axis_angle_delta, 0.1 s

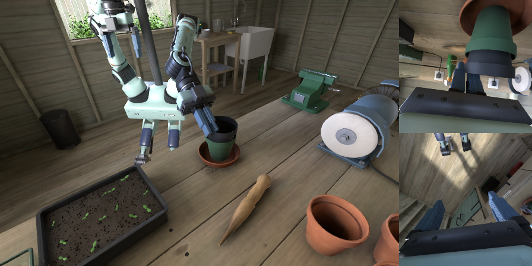R 292 58 253, 0 0 -100, 0 100 0, 94. L 555 388 119, 66 49 -56, -58 81 2, 10. Camera 979 424 411, -81 -13 -58, -13 99 -4

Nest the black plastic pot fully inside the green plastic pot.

right position: 0.0 0.0 0.0
left position: 0.0 0.0 0.0; rotation: 0.10 -0.16 0.98 1.7; gripper: 0.8
